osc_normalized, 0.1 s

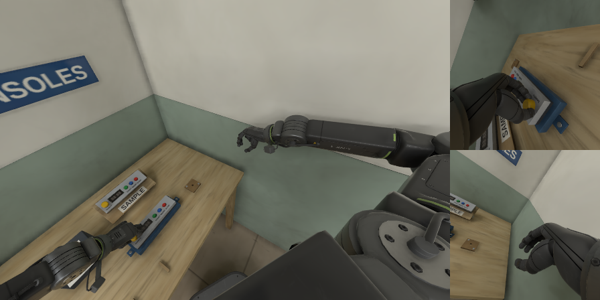R 467 -272 1077, 22 23 -95, 92 26 28, 20, tips 12 23 104, 20 56 106, 5 56 105, -9 34 56, -18 33 50. L 407 197 867, 25 8 -97, -42 91 -3, 16, tips 12 -24 104, 20 -52 105, 5 -54 105, -9 -36 47, -19 -35 43. Base. Head -25 45. Camera 125 -35 1472, 64 -30 -71, -42 -91 0

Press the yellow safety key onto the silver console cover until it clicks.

[0.000, 0.000, 0.000, 0.000, 0.000, 0.000, 0.51, 0.000, 0.000, 0.000, 0.000, 0.000, 0.000, 0.000, 0.000, 0.000, 0.000, 0.000, 0.000, 0.000, 0.000, 0.000, 0.000, 0.000, 0.000, 0.000, 0.000, 0.000, 0.97, 0.000, 0.000, 0.000, 0.000, 0.000, 0.000, 0.000, 0.007, -0.003, 0.000, 0.000, 0.000, 0.000, 0.000, 0.000, 0.000, 0.000, 0.000, 0.000, 0.000]
